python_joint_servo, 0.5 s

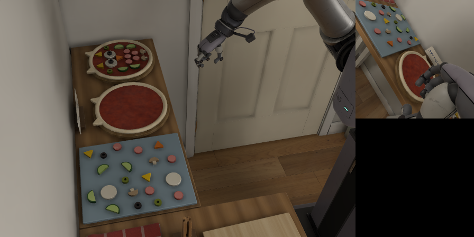R joints 143 -11 -46 125 -85 55 59, 419 -299 179, 0 0 -100, 97 26 0, 23, tips 13 15 90, 13 64 92, 5 37 62, -8 34 56. Torso joints 825. Base. Camera 706 681 987, -13 -68 -72, -98 18 1
arm.servo_j([2.503, -0.184, -0.803, 2.184, -1.478, 0.966, 1.030])
arm.gripper.move(0.023)
arm.move_thumb(0.013, 0.015, 0.090)
arm.move_index(0.013, 0.064, 0.092)
arm.move_middle(0.005, 0.037, 0.062)
arm.move_ring(-0.008, 0.034, 0.056)
torso.move(0.825)
base.move(0.000, 0.000, 0.000)

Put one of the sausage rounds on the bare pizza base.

arm.servo_j([2.503, -0.188, -0.801, 2.185, -1.477, 0.964, 1.032])
arm.move_index(0.013, 0.065, 0.091)
arm.move_middle(0.005, 0.037, 0.063)
arm.move_ring(-0.009, 0.034, 0.055)
base.move(0.058, -0.087, 0.295)
